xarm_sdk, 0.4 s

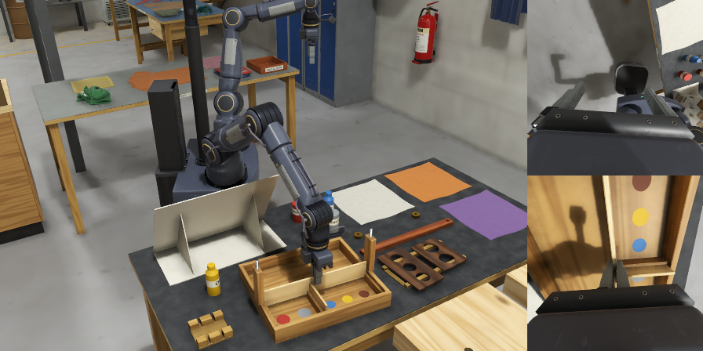R 353 -634 72, 0 0 -100, 36 -93 0, 5. L 408 272 482, 0 0 -100, 0 -100 0, 110. Base. Camera 242 -1803 1060, -2 88 -48, 100 0 -4
right.set_servo_cartesian([353.2, -634.4, 72.2, -180.0, 0.0, 21.2])
right.set_gripper_position(39)
left.set_servo_cartesian([408.2, 271.8, 482.0, -180.0, 0.1, 0.0])
left.set_gripper_position(850)
base.move(0.0, 0.0, 0.0)

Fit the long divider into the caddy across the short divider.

right.set_servo_cartesian([353.1, -634.6, 62.7, -180.0, 0.0, 21.1])
right.set_gripper_position(0)
left.set_servo_cartesian([408.1, 272.0, 482.0, -180.0, 0.1, 0.0])
base.move(0.0, -0.1, 0.0)
